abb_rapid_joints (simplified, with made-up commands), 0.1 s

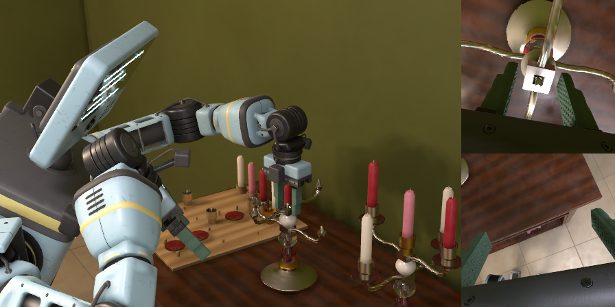R joints 123 46 -43 136 -87 110 -114, 401 -179 354, 54 20 -82, 34 -94 0, 110. L joints 128 36 -87 79 -86 99 84, 598 241 199, 0 1 -100, 65 -76 -1, 44. Torso joints 351. Base. Camera 493 -1256 928, -2 93 -37, 100 0 -4
T_ROB_R: MoveAbsJ [123.2,45.6,-43.1,135.9,-87.1,109.9,-114.2], v10, fine, tool0;
T_ROB_R: g_MoveTo 110.0;
T_ROB_L: MoveAbsJ [128.1,36.3,-86.5,79.3,-86.2,99.2,84.1], v10, fine, tool0;
T_ROB_L: g_MoveTo 44.3;
Set_torso [351.3];
Set_base [0.0,0.0,0.0];

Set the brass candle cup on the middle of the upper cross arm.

T_ROB_R: MoveAbsJ [123.3,45.6,-43.1,135.9,-87.1,110.0,-114.1], v10, fine, tool0;
T_ROB_L: MoveAbsJ [129.6,37.6,-86.1,80.8,-86.0,100.8,85.4], v100, fine, tool0;
Set_base [-0.1,-0.1,0.0];
